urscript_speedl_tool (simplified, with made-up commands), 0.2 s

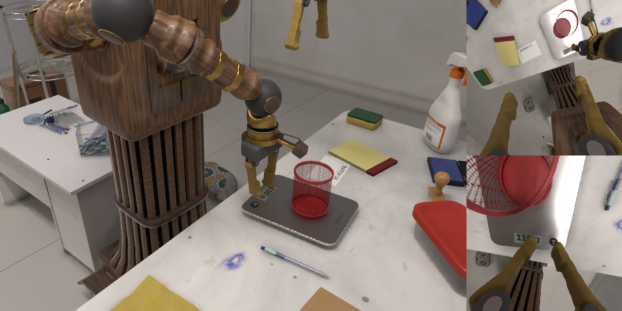R 64 526 747, 3 100 4, -68 5 -73, 28. L 160 245 891, 0 100 0, -68 0 -73, 100. Camera 591, 0 52 86, 100 0 0

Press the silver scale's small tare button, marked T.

right: speedl(in_tool([-0.005, 0.003, 0.060, 0.00, 0.00, 0.00]), a=5)
right: rq_move(184)
left: speedl(in_tool([0.000, 0.000, 0.000, 0.00, 0.00, 0.00]), a=5)
left: rq_move(0)
